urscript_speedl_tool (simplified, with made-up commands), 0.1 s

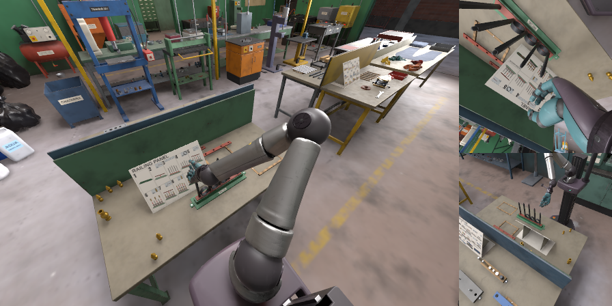R -183 606 530, -63 7 77, 4 100 -6, 17, tips 15 31 124, 24 63 125, 6 63 125, -10 40 66, -22 39 59. Base. Head -31 45. Camera 965, 0 71 71, 100 0 0

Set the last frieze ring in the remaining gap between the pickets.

speedl(in_tool([0.000, 0.000, 0.000, 0.00, 0.00, 0.00]), a=5)
rq_move(211)
set_thumb([0.000, 0.000, 0.000])
set_index([0.000, 0.000, 0.000])
set_middle([0.000, 0.000, 0.000])
set_ring([0.000, 0.000, 0.000])
set_little([0.000, 0.000, 0.000])
set_base([0.192, 0.203, 0.00])
set_head([0.00, 0.00])
